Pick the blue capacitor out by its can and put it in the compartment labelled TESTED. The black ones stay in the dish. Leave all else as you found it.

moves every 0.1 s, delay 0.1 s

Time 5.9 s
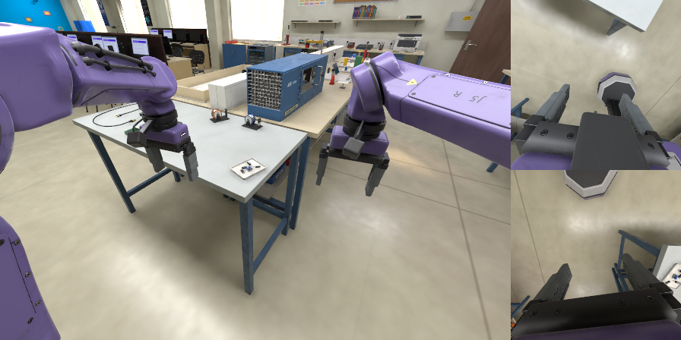C535 R549572340500600500406500534094e580526263 L449576357500600500594500466094e450506274

hold
B501500503
B502500510
B505500521
B508500532
R498500501 L498501500 B510500542
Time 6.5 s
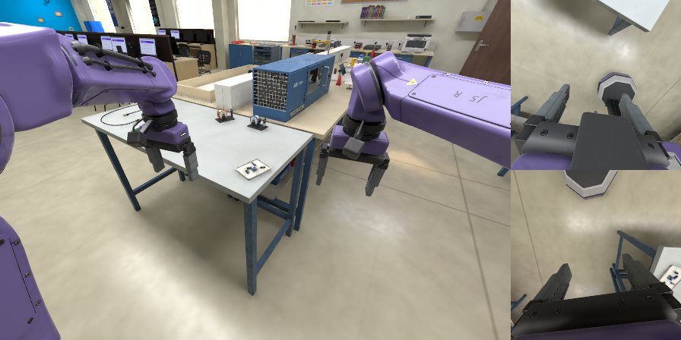C535 R549572340500600500406500534094e580526262 L449575357499600500594500466094e450506275

B512501551
B514501559
B517501566
R499500501 L499500500 B518501572
B519501578
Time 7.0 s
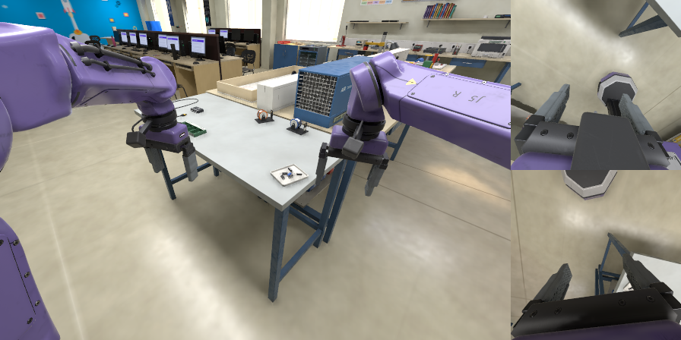C535 R549572340500600500406500534094e581526260 L449576357500600500594500466094e451506275

B520501582
B521502584
L499500500 B521502586
B521502585
B520502582
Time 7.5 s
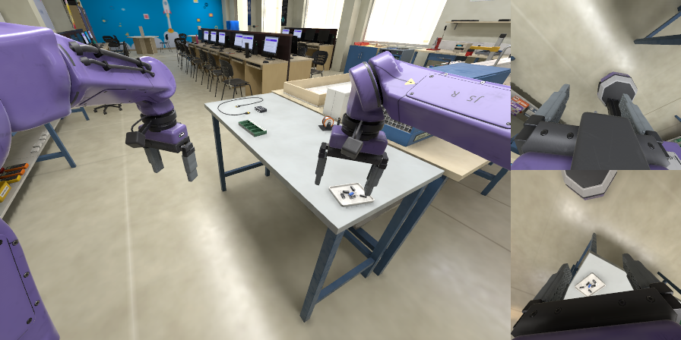C535 R548572340500600500406500534094e581526259 L449576357500600500594500466094e451505274

B520502579
L500499499 B519501575
B518501570
B515501564
B513501557
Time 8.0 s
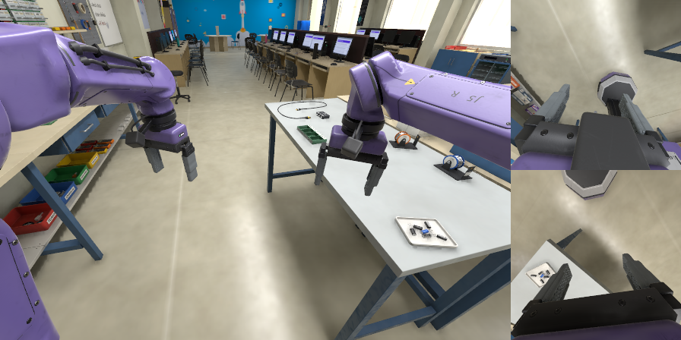C535 R549572340500600500406500534094e580526260 L448576357500600500594500466094e451505274

B511501547
L501499499 B510501538
R502500499 L502500500 B507501527
B504500517
L502500500
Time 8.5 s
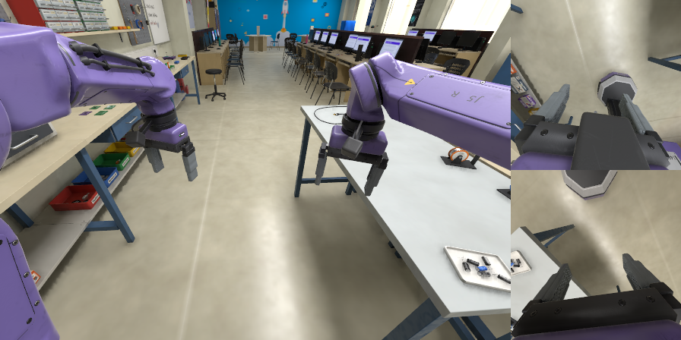C535 R549572340500600500406500534094e580526262 L449576357500600500594500466094e450505274

R501499498
hold
hold
hold
hold
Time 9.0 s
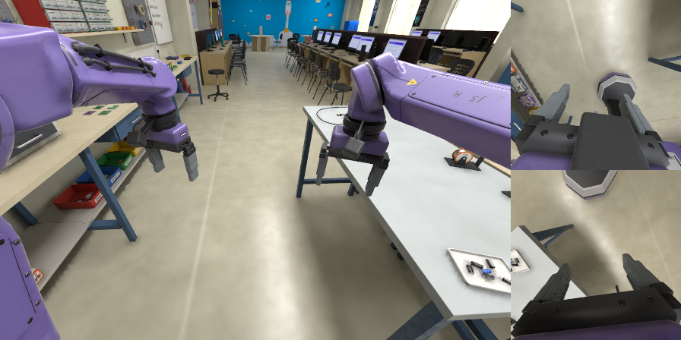C535 R549572340500600500406500534094e580526263 L449576357500600500594500466094e450506274

hold
R513500496500508500468
R527501492500517500500
R544502487500529500500
R554503483500538500500
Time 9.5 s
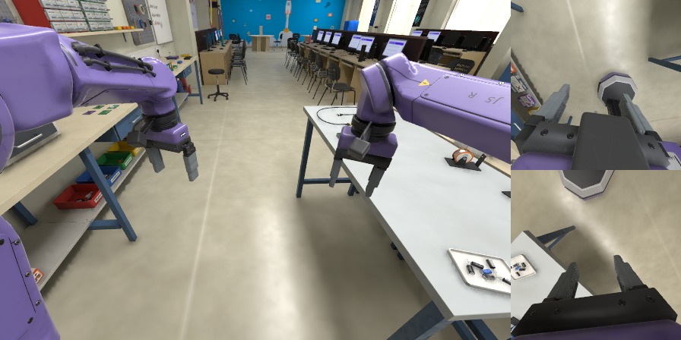C535 R554572339500600500411500545062e583526261 L449576357500600500594500466094e450506274

R557504482500543500500
R556506482500545500500
R553508483500546500500
R551509484500546500500e522500478
R550510485499546500500
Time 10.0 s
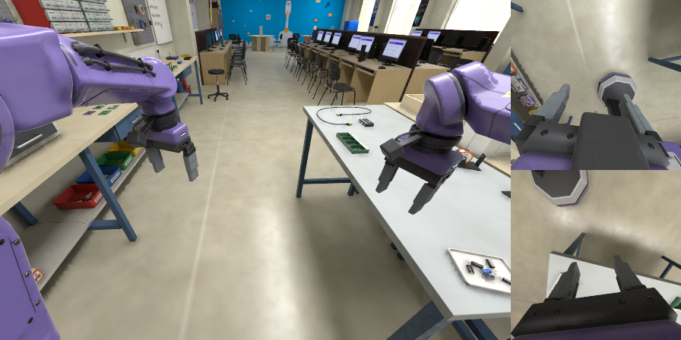C535 R578575331500600501457499590062e597525251 L449576357500600500594500466094e450506274

R548511485499546500500
R547512485499546500500
R546514486500546499500
R547515486500546499500
R546517486500546499500
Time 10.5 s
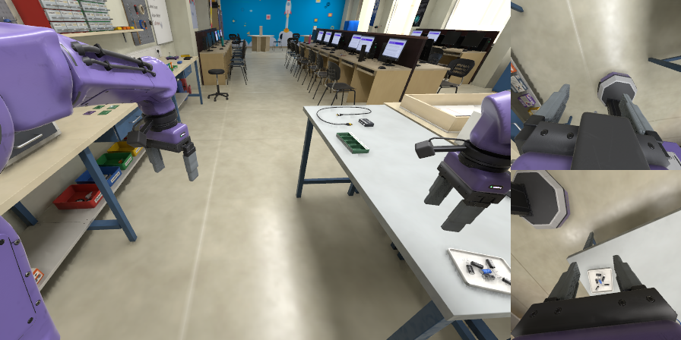C535 R599580325500600500525500597062e605527242 L449576357500600500594500466094e450506274

R546519485500546500500
R546521486500545500500
R547524486500545500500
R548527485500545500500
R547533485500545500500
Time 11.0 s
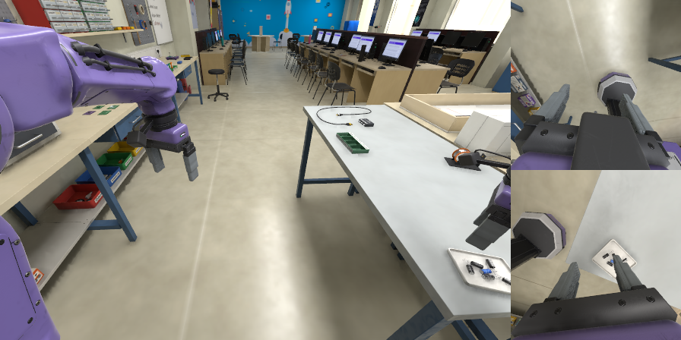C535 R620589319500600500581500558062e613531236 L449576357500600500594500466094e450506274

R545536486500543499500e513514492
R535533489500534499500
R524526493500523499500
R513516496500512500500
R506510498
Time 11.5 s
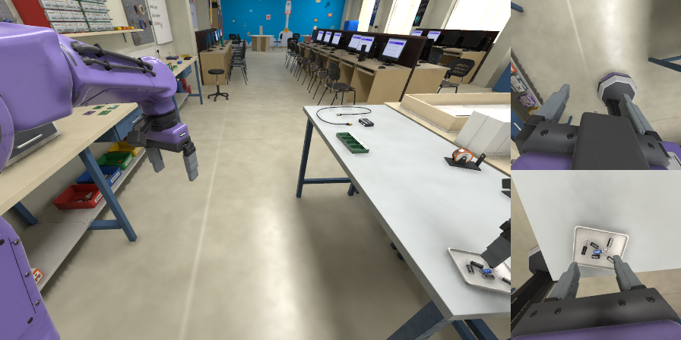C535 R635602314500600500600500510062e618537232 L449576357500600500594500466094e450506274

R503505499
hold
hold
hold
hold
R499506505513498501465
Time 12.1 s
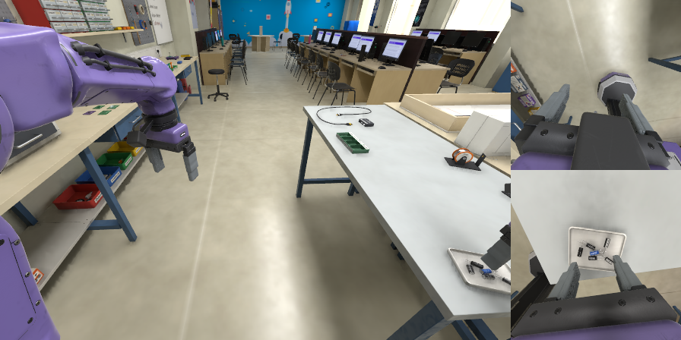C535 R637604314500600500600500507062e619538232 L449576357500600500594500466094e450506274

R498512509527495502500
R497517511538493504500
R496517510539492505500
R497515507530494504500
R497513505518497503500
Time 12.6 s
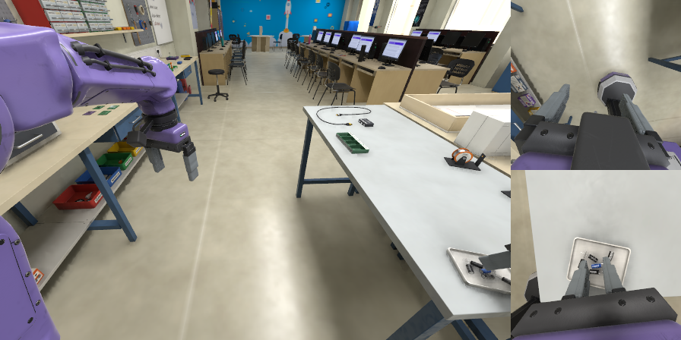C535 R636610317494592540599500515027e628550215 L449575357500600500594500466094e450506275

R498510503508499501500
R499510501
hold
hold
hold
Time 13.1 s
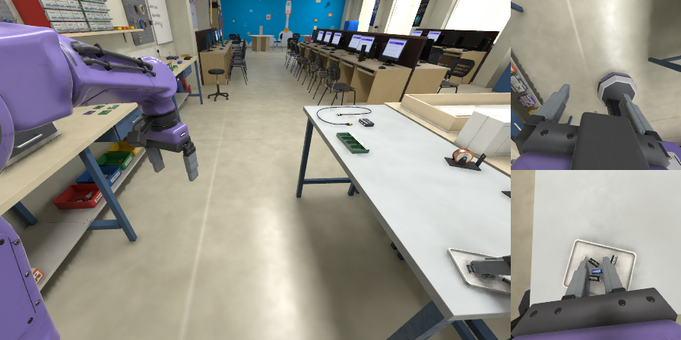C535 R636614318492587549599500517027e630559208 L449576357500600500594500466094e450506274

hold
R499500500500500500487
hold
R500500500
hold
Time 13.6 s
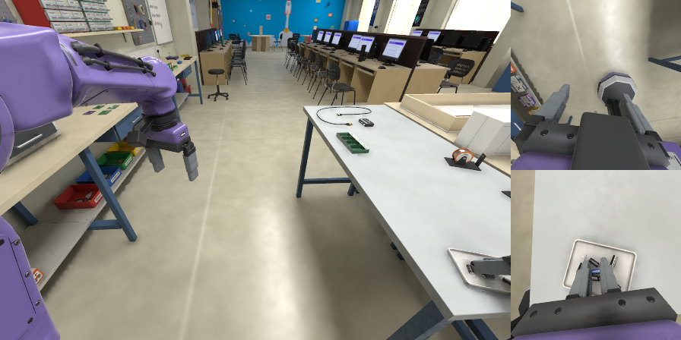C535 R635614318492587549599500517019e630559208 L449576357500600500594500466094e450506274

R500499500
R500495500
R500489500
R500485500
R500484500499500500500
R500484500492506499500
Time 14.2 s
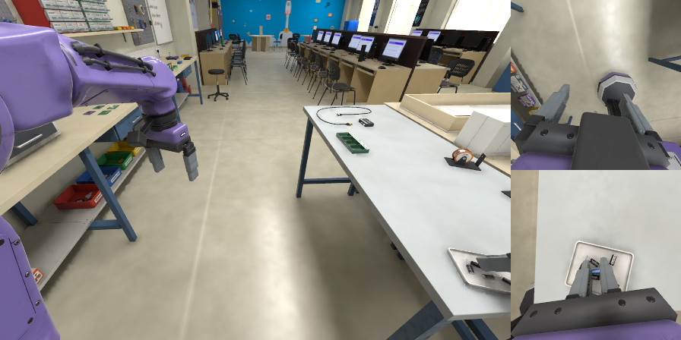C535 R635611318492587549599500517019e630558208 L449576357500600500594500466094e450506274

R500484500483514499500
R500485500475521499500
R499487500470524500500
R499488500470524501500
R499488500472523503500
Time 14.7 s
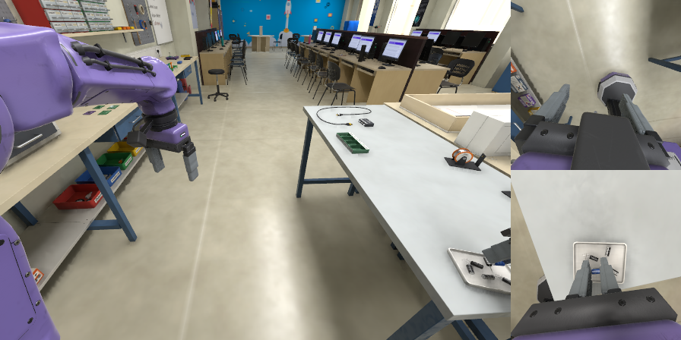C535 R636605318501598522600501492019e625544220 L449576357500600500594500466094e450506274

R499490500480516503500
hold
hold
R500499500
hold
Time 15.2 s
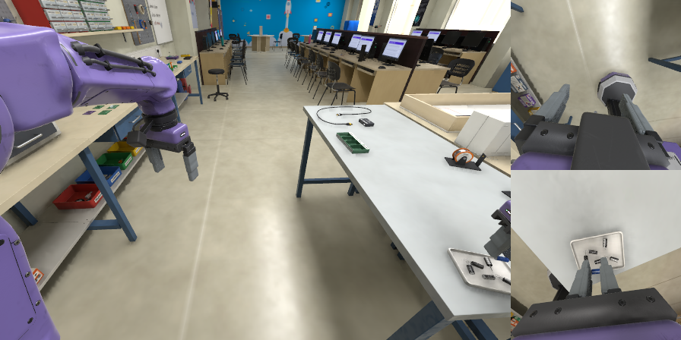C535 R635602318500600500597500475019e617537236 L449576357500600500594500466094e450506274

hold
R500500500
R500500500500501500500
B504500502
B511500504
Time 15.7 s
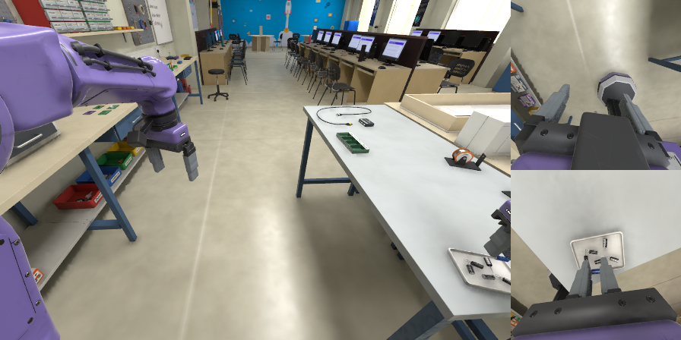C535 R636601318500600500597500474019e617537236 L449576357500600500594500466094e450506274

B521500508
B530500512
B538501517
B546501520
B553501522
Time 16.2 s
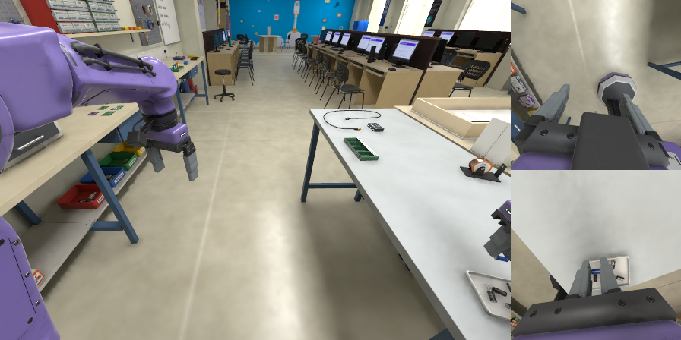C535 R635601318500600500597500474019e616537233 L449575357500600500594500466094e449506273

B559501522
B564502526
B569502528
R499500501 B572502529
B574502528
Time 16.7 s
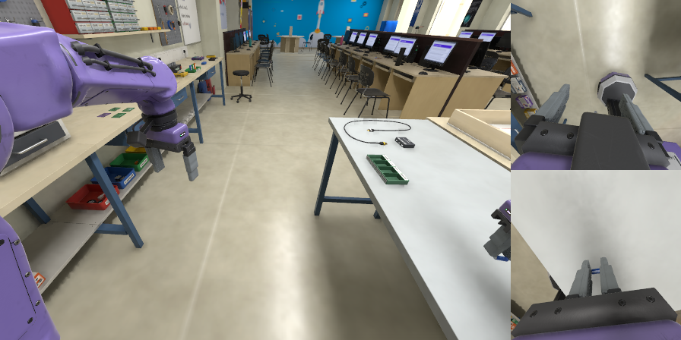C535 R635601318500600500597500474019e616537232 L449575357500600500594500466094e449506272

L499500500 B575502530
B574502530
B573502529
B570502528
B566502526
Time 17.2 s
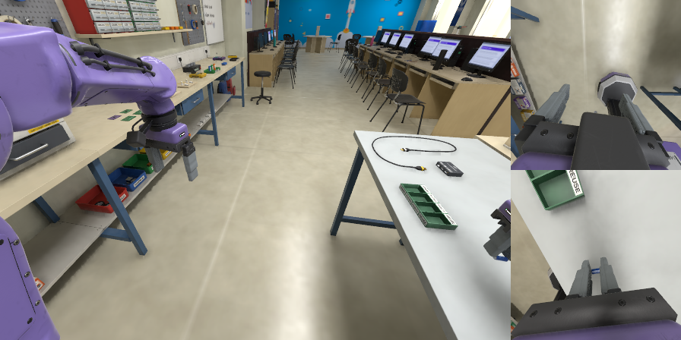C535 R635601318500600500597500474019e616537232 L449576357500600500594500466094e449506271

B561502524
B555501521
B549501519
R500499498 L501499499 B541501516
B533501514
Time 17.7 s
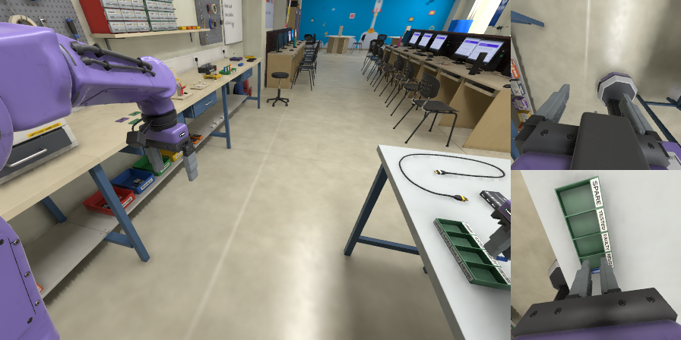C535 R635602318500600500597500474019e616537233 L449576357500600500594500466094e449506272

B524500508
L499499497 B515500505
hold
hold
hold
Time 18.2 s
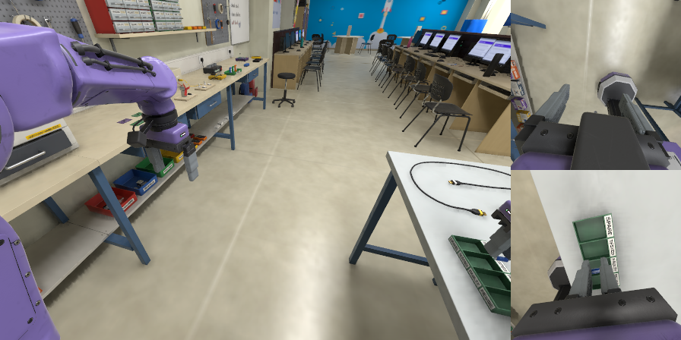C535 R635602318500600500597500474019e617537236 L449576357500600500594500466094e450506274

hold
hold
hold
hold
hold
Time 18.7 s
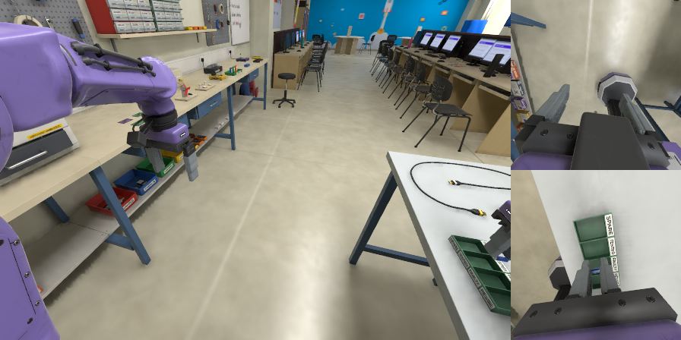C535 R635602318500600500597500474019e617537236 L449576357500600500594500466094e450506274

hold
hold
R501505506
R502512511500499500500
R502524512
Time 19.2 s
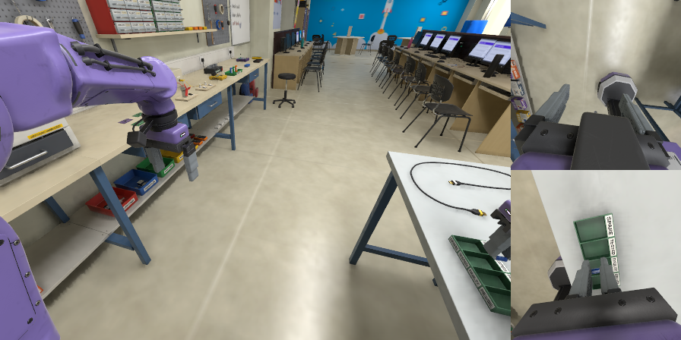C535 R636602319500600500597500474019e617538237 L449576357500600500594500466094e450506274

R502533508
R501532503
R501526500
R500517499
R500512499
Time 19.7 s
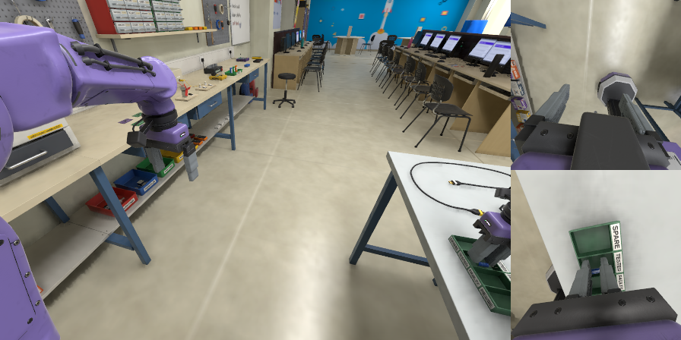C535 R636614321500600500597500475019e618542241 L449576357500600500594500466094e450506274

hold
R500503500
hold
hold
R500501500500500500514
R500501500500500500505
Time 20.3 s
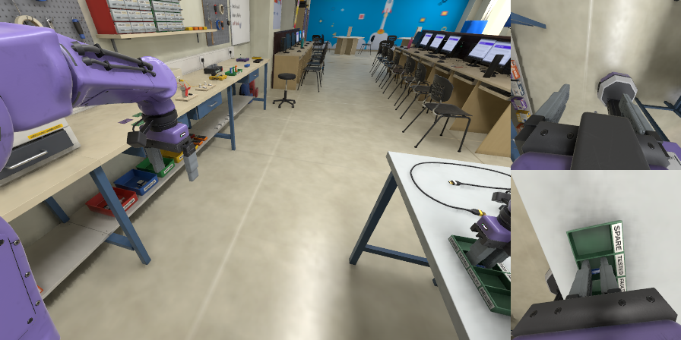C535 R636616321500600500597500475020e619544241 L449576357500600500594500466094e450506274

hold
hold
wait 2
R500496500
R500488500
R500476500
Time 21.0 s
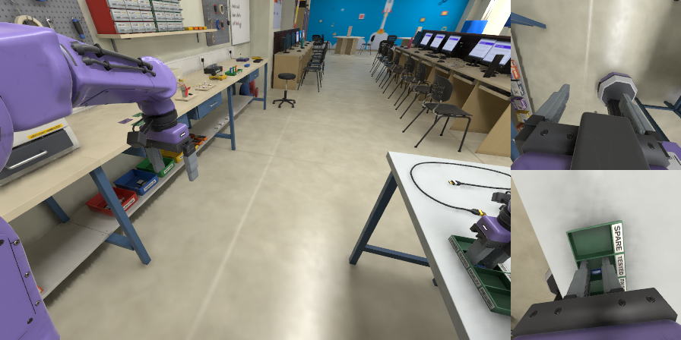C535 R636616321500600500597500475024e619543241 L449576357500600500594500466094e450506274

R499463499
R496454497
R492450494
R489456493
R489466493
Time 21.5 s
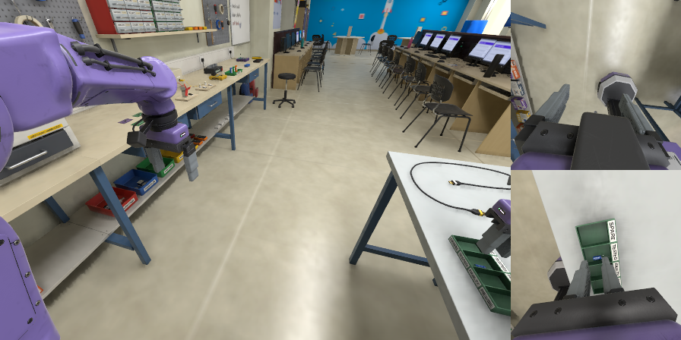C535 R635601320500600500597500475024e617538239 L449576357500600500594500466094e450506274

R492479495
R496490497
hold
hold
hold
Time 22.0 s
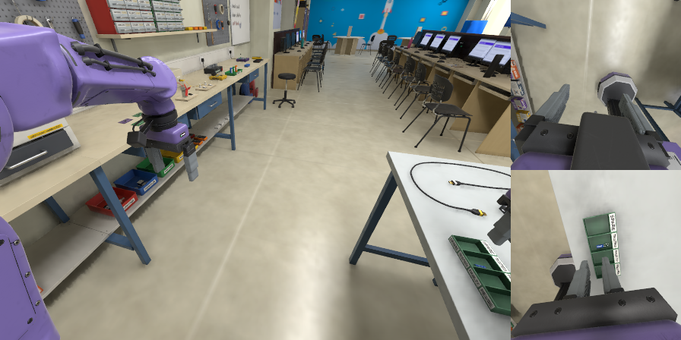C535 R632592318500600500597500475024e615534236 L449576357500600500594500466094e450506274

hold
hold
hold
hold
hold
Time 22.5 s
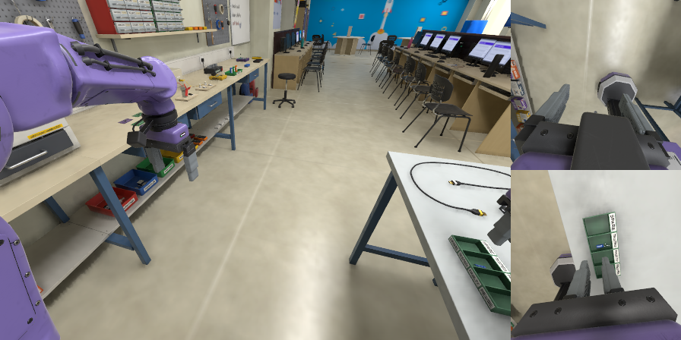C535 R632592318500600500597500475024e615534236 L449576357500600500594500466094e450506274

hold
hold
hold
hold
hold
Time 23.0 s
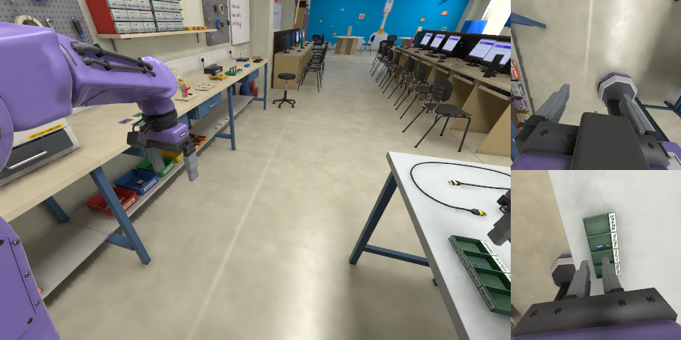C535 R632592318500600500597500475024e615534236 L449576357500600500594500466094e450506274

done
